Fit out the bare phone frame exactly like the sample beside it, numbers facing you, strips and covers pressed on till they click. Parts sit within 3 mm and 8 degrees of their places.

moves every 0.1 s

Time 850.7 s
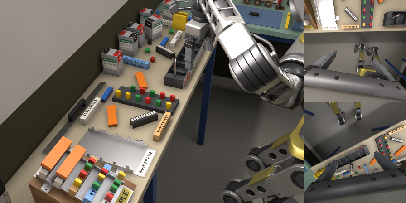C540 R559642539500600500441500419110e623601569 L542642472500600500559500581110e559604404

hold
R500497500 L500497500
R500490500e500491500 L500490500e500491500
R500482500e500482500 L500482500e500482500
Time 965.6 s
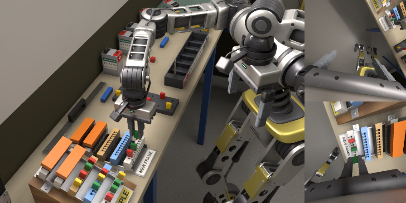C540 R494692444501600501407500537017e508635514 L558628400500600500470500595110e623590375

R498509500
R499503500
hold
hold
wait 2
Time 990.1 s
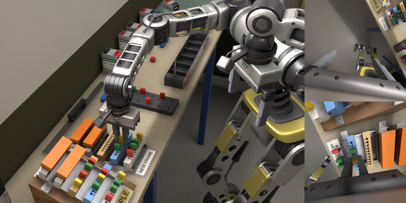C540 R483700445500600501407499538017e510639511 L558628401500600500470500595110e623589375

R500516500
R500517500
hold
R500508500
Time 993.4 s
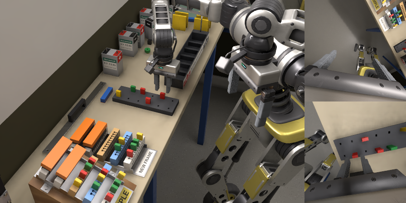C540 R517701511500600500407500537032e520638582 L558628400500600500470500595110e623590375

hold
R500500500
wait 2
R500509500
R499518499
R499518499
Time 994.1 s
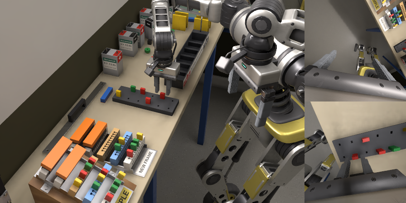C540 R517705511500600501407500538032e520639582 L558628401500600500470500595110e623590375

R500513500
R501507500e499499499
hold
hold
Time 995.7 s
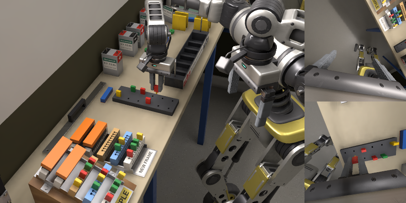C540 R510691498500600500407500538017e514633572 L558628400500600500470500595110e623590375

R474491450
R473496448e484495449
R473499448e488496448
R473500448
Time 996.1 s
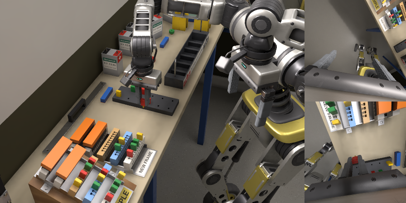C540 R500689478500600501407500537017e506631550 L558628401500600500470500595110e623590375

R473502448
R473503449
R475505453
R479507460
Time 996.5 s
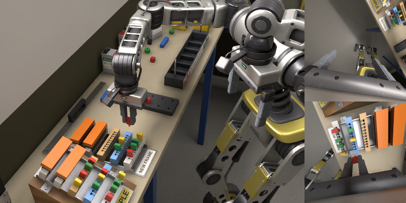C540 R487690455501600500407500538017e506633527 L558628400500600500470500595110e623590375

R486513475
R493517489
R496513498
hold
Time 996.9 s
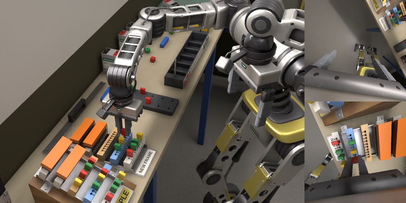C540 R484696450500600500407500537017e507636518 L558628401500600500470500595110e623590375

hold
hold
R500500500
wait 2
R500503500
R500507500
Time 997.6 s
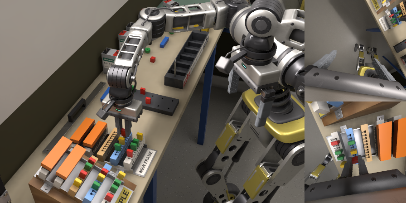C540 R484697450500600500407500537017e507636518 L558628400500600500470500595110e623590375

R500509500
R500509500
R500511500
R500513500
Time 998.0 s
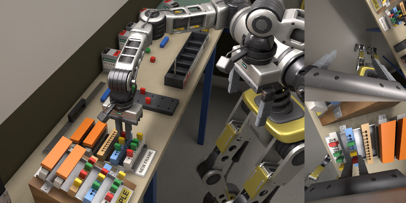C540 R484699450499600500407500538017e507638518 L558628401500600500470500595110e623590375

R500515500
R500516501
R500517501
hold
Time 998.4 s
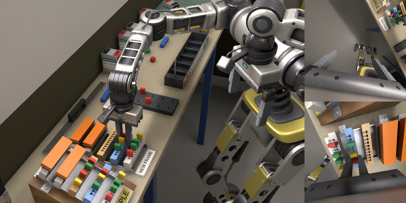C540 R484701450499600500407499537017e507639518 L558628401500600500470500595110e623590375

R500509500
R500503500
R500502500
hold
hold
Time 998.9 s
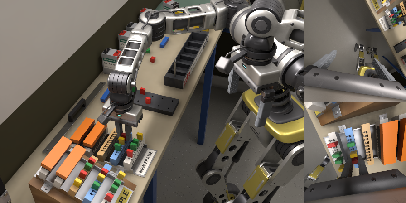C540 R484701450500600500407500537017e507639518 L558628401500600500470500595110e623590375

R500501500500499500515
hold
hold
hold
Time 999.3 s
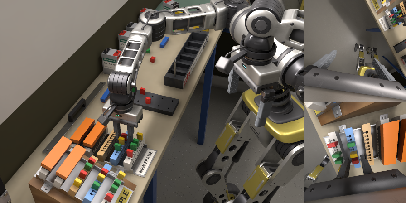C540 R484701450500600500407500537032e507639518 L558628400500600500470500595110e623590375

R500492501
R499479502
R497475516499500500500
R494483539496500501500
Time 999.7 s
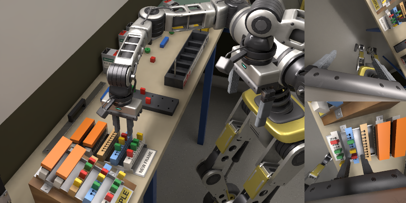C540 R484694452499600500407500537032e507635521 L558628400500600500470500595110e623590375

R491491557494501502500
R491496562493500502500
R491498562493500502500
R491500561493500502500
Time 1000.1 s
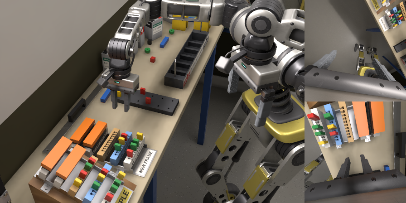C540 R480692478496599489407500537032e506635552 L558628401500600500470500595110e623590375

R490501562494500502500
R490503562494500503500e525503560
R491506558494500502500e528504554
R492511552494500502500e528506544
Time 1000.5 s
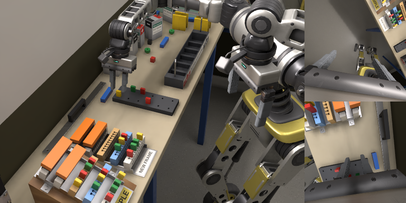C540 R477693504492598480407500537032e517637578 L558628401500600500470500595110e623590375

R494516538496500501500
R497521520
R499518507
R500510502
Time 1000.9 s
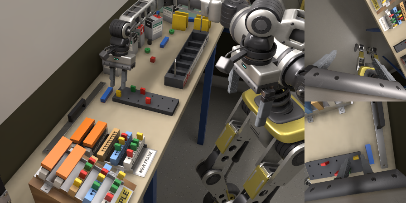C540 R475700514491597476407500537032e523640586 L558628400500600500470500595110e623590375

hold
hold
hold
hold
R500509499500501501500
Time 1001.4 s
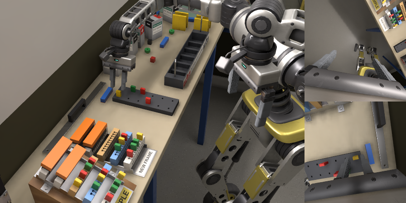C540 R475701515491597476407500537032e523640586 L558628400500600500470500595110e623590375

R500517500
R500518500
R500513500
R501507500
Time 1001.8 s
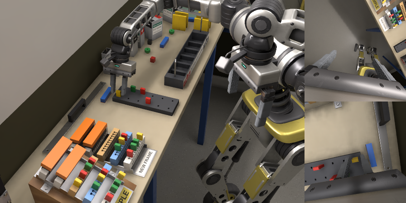C540 R475707515490597476407499538032e523642585 L558628401500600500470500595110e623590375

R500502500
hold
hold
R500500500500500500468
hold
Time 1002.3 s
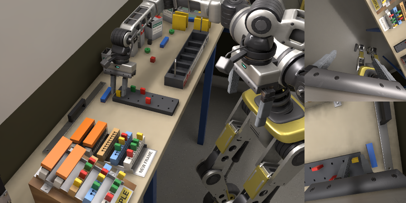C540 R475708515490597476407499538024e523642585 L558628400500600500470500595110e623590375

hold
hold
R500497500
R500484500
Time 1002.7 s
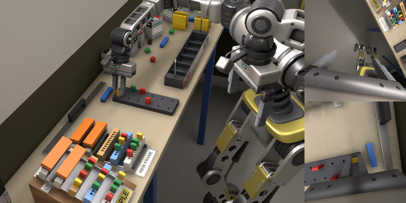C540 R475707515490597476407500538017e523642585 L558628401500600500470500595110e623590375

R500469497
R499458483
R497455467
R495463451e476484464
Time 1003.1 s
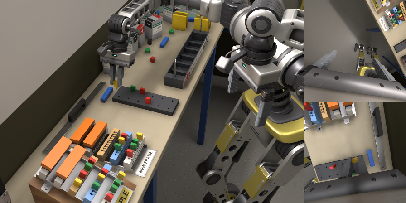C540 R474689505490597476407499538017e519637581 L558628401500600500470500595110e623590375

R494476441e473485453
R494488436
R494495434499500500500
R494499433
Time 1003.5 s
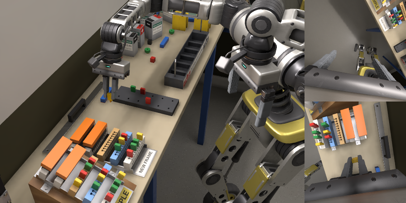C540 R471685477491597476407500538017e508633559 L558628401500600500470500595110e623590375

R494500433
R493503433
R493506435
R494511441
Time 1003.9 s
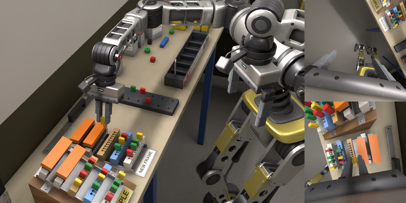C540 R469686449491597476407500538017e505634530 L558628400500600500470500595110e623590375

R495515450
R496521469
R497523487
R498516498
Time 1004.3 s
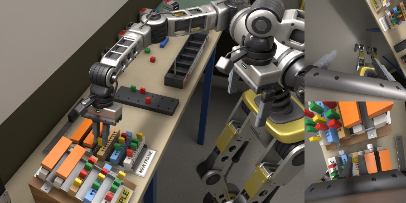C540 R467694438490597476407500538017e509638513 L558628400500600500470500595110e623590375

hold
hold
hold
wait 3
R499503501502500500500
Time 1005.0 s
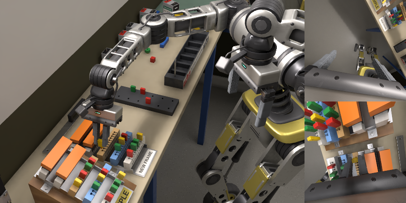C540 R467695438490597476407500538017e509639514 L558628400500600500470500595110e623590375

R500507501503500499500
R501509500
R500510500
R500511500
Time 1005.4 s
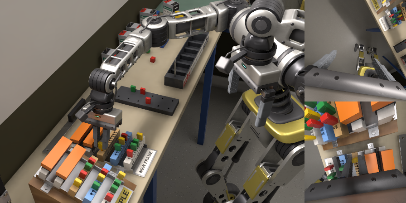C540 R467698438491597478407500538017e509641512 L558628401500600500470500595110e623590375

R500513500
R499517500
R499516499
R499516499
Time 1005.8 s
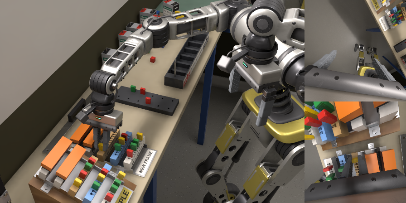C540 R467700438490597478407499538017e510642511 L558628401500600500470500595110e623590375

hold
R499509500
R499503500
R499502500
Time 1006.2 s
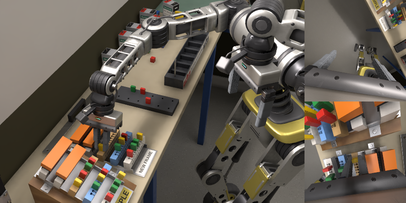C540 R467700438491597478407500538017e509642512 L558628400500600500470500595110e623590375

hold
hold
R499501500500500500515
hold
R500501500
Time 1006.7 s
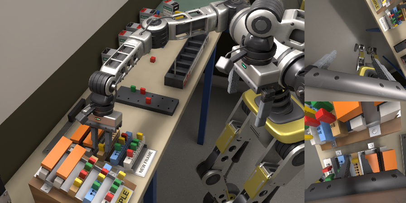C540 R467700438491597478407500538032e509642511 L558628400500600500470500595110e623590375

hold
R500493500
R500480501
R506475511501500500500
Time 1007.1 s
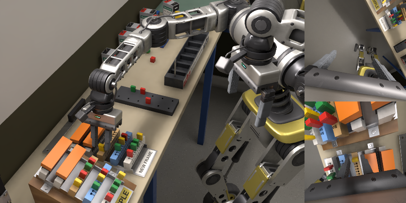C540 R467698438491597478407500538032e509640512 L558628400500600500470500595110e623590375

R516482530503499499500
R523491546505500498500
R527496552505500497500
R529498553505500497500
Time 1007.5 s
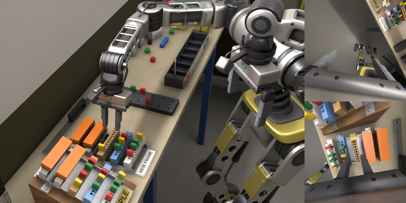C540 R476691455493598484407499537032e505635531 L558628401500600500470500595110e623590375

R529500554505500497500
R529501555506500498500e504491550
R529501555506500498500e507493547
R529502554506500497500e510497546
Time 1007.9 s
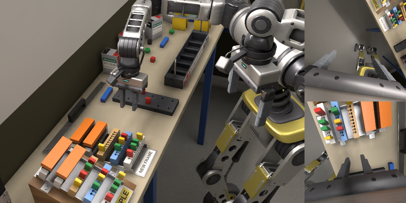C540 R489691478495599491407499537032e507632553 L558628401500600500470500595110e623590375

R529505554506500497500e513499545
R527508552505500497500
R524513546505500497500
R519518535504500498500
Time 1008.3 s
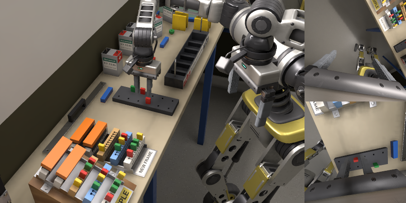C540 R500694499499600498407499537032e513633571 L558628401500600500470500595110e623590375

R511522519
R504520507501500499500
hold
R500503500
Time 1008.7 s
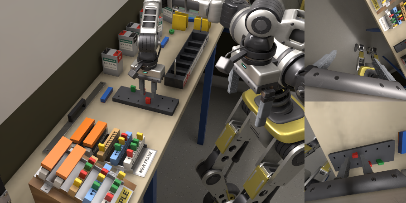C540 R503702504500600500407500537032e515636575 L558628400500600500470500595110e623590375

hold
hold
hold
R499509499
R499517499
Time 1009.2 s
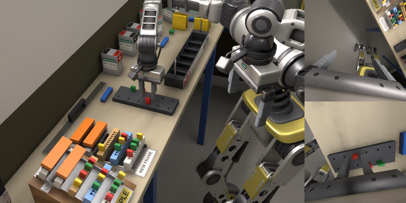C540 R503704504500600500407500537032e515637574 L558628400500600500470500595110e623590375

R500518500
R500513500
R501507500
R500502500
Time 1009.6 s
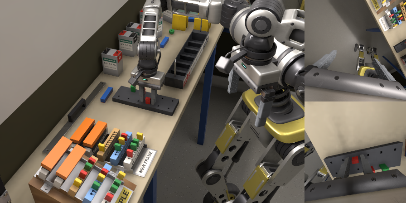C540 R503709504500600500407500537032e514640574 L558628400500600500470500595110e623590375

hold
hold
R500500500500500500468
hold
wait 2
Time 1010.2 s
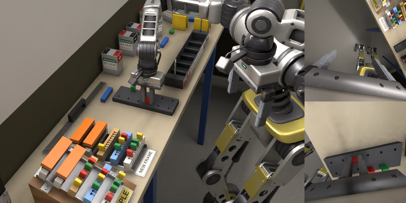C540 R503709504500600500407500537017e515640574 L558628400500600500470500595110e623590375

R500491500
R499476499
R494465489
R485461473e488480474
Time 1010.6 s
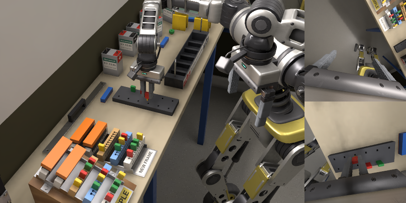C540 R502700502500600500407500537017e514636573 L558628401500600500470500595110e623590375

R477466457
R472478447
R469490443
R467496441
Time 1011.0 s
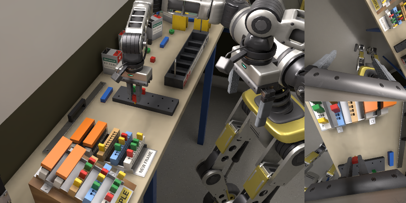C540 R492690484501600500407500537017e506631551 L558628400500600500470500595110e623590375

R468500442
R470502444
R472503449
R475504457
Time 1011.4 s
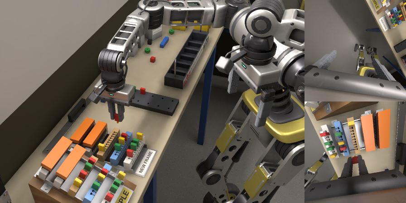C540 R479690460501600500407501537017e506633523 L558628400500600500470500595110e623590375

R478505463
R484510472
R490517484
R494516494
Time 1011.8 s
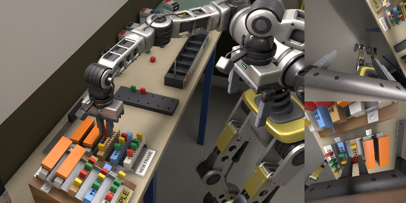C540 R471694445500600500407500537017e512636504 L558628400500600500470500595110e623590375

R497508499
hold
hold
hold
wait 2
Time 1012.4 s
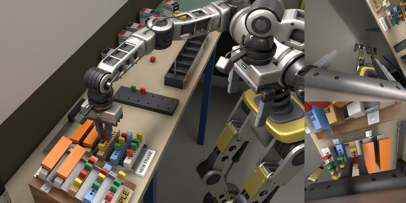C540 R470696445500600500407500537017e513638503 L558628400500600500470500595110e623590375

R501504500501500500500
R501507500
R500509499501500500500
R499509500
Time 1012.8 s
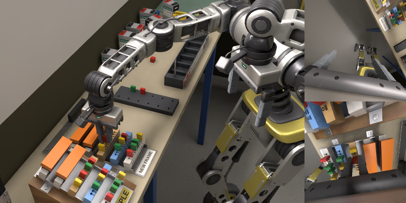C540 R470699445500600501407500537017e514639502 L558628401500600500470500595110e623590375

R500510500
R500513500
R500516500
R500516500
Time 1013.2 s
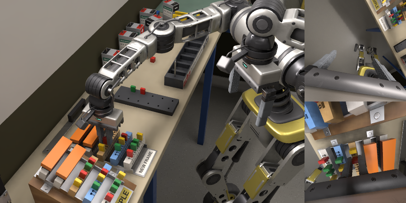C540 R470700445499600501407499537017e514640501 L558628401500600500470500595110e623590375

R500517500
hold
R500508500
R500503500
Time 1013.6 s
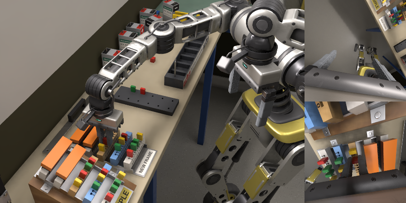C540 R470701445500600501407499537017e514641501 L558628401500600500470500595110e623590375

R500501500
hold
hold
R500501500500500500515
hold
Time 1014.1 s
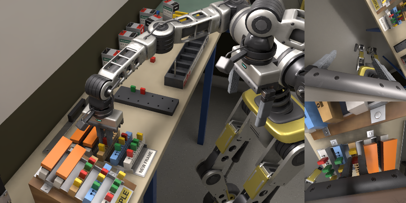C540 R470701445500600501407499537018e514640502 L558628401500600500470500595110e623590375

hold
hold
R500492500
R500479501
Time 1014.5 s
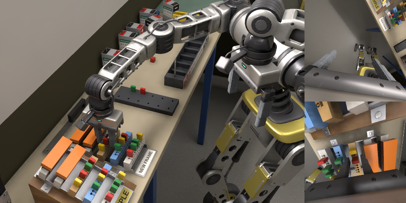C540 R470700445500600501407499537032e514640502 L558628400500600500470500595110e623590375

R502475510
R505483524
R508492535
R510495540
